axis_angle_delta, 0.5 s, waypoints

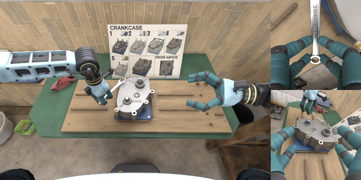R 365 -190 253, 26 93 -27, 93 -16 34, 70, tips 18 -43 129, 19 43 130, -19 43 129, -19 -43 130. L 411 146 123, 0 0 -100, -61 -79 0, 6, tips 19 10 130, 19 -12 131, -19 -15 131, -19 13 131. Base. Head 0 55. Camera 125 -1 604, 57 0 -82, 0 -100 0

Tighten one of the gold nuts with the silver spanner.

right position: 0.0 0.0 0.0; rotation: -0.01 0.86 0.52 0.4; thumb: 0.0 0.0 0.1; middle: 0.0 -0.1 0.0
left position: 0.9 -0.1 -0.2; rotation: -0.11 -0.29 -0.95 0.5; gripper: 0.0; thumb: 0.0 -2.4 -1.5; index: 0.0 3.8 -2.7; middle: 0.0 3.9 -2.7; ring: 0.0 -3.7 -2.5
base: 0.0 0.0 0.0
head: 0.1 0.0
